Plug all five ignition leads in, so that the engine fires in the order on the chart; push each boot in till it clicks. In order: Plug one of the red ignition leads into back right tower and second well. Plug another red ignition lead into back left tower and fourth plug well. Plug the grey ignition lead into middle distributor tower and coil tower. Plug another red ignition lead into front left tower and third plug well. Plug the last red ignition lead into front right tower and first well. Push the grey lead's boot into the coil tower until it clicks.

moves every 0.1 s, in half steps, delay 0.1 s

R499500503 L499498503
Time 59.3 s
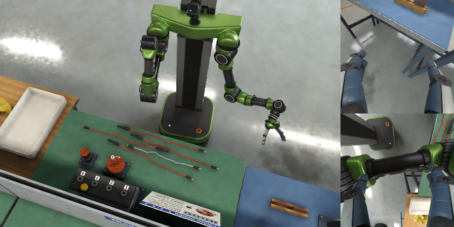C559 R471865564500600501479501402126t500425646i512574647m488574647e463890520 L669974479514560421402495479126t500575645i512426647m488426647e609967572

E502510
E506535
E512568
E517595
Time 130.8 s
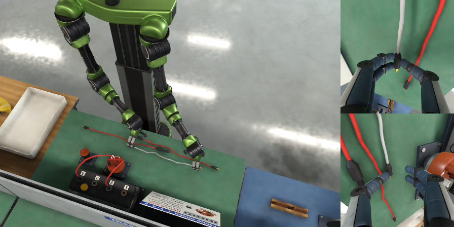C559 R434951466473589463469456416033t500474645i512524647m488524647e388878536 L537955429502594467531530590009t500514643i512487646m488487646e486880503

R561500481 L567450481475500508500
R560498479500498500500 L569468478
R551498482 L562482478
R536498488 L545488484
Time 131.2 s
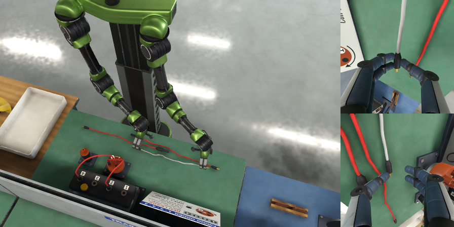C559 R444951463473589463470455416033t500474645i512524647m488524647e395876531 L547948426498589455529544585009t500514643i512487646m488487646e488879504

R520498495
hold
hold
hold
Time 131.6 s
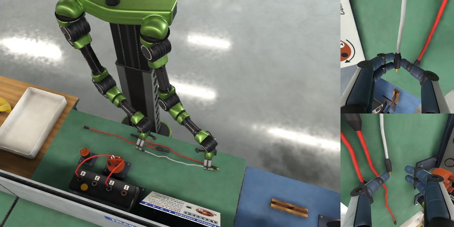C559 R447951462473589463470455416033t500474645i512524647m488524647e398874528 L551947424498589455529544585009t500514643i512487646m488487646e492878500

hold
hold
hold
hold
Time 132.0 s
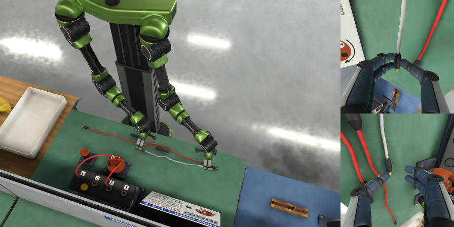C559 R447951462473589463470456416033t500474645i512524647m488524647e398874528 L551947424498589455529544585009t500514643i512487646m488487646e492878500

hold
hold
hold
hold
Lt500485494i500516493m500516493
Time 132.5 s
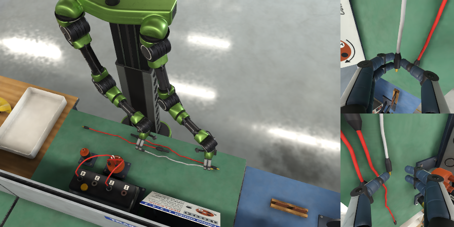C559 R447951462473589463470456416033t500474645i512524647m488524647e398874528 L551947424498589455529544585009t500514643i512487646m488487646e492878500

L501498502
hold
hold
hold
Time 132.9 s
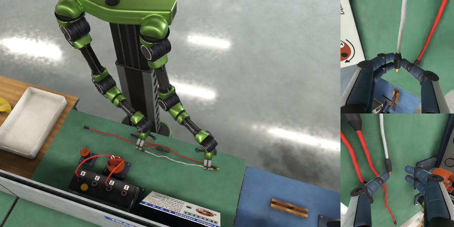C559 R447951462473589463470456416033t500474645i512524647m488524647e398874528 L551947424498589455529544585009t500514644i512487646m488488646e492878500

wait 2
R504514501511502496500t500501500i500499500m500499500
R508528497523502492500t500505499i500495499m500496499
R509538495531504487500t500502500i500498500m500498500
R506538494535504486500t500506499i500495499m500495499
